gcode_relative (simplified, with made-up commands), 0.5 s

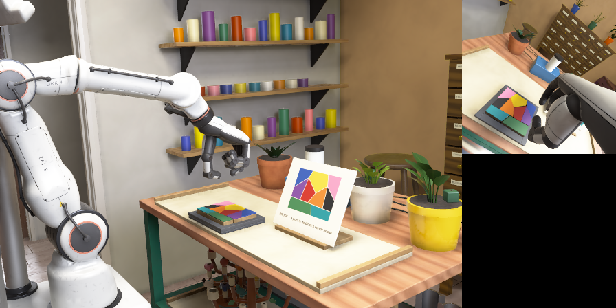R 496 36 155, 1 1 -100, 100 3 1, 18, tips 24 39 155, 24 94 157, 9 62 105, -14 57 94, -30 56 85. Base. Camera -204 -1054 483, 54 82 -20, 83 -56 -4

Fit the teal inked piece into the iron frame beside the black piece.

M2
